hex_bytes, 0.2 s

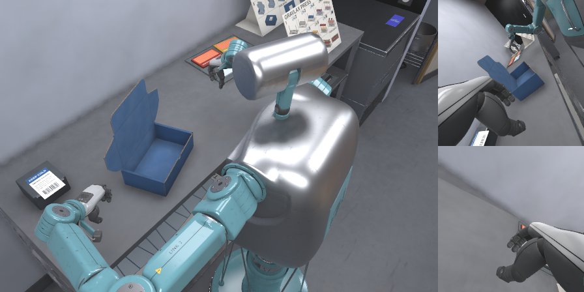R 8 903 1203, -1 100 1, -51 -1 86, 45, tips 15 17 125, 21 77 125, 4 77 125. L -313 876 568, 3 97 25, -18 25 -95, 45, tips 15 -16 125, 21 -77 125, 5 -77 125. Base. Camera 1040, 1 73 68, 100 -2 0

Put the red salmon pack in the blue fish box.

8008008008008008008748008008008008008008008008008008008008008008008778008008008008008008008008007F97EA80B
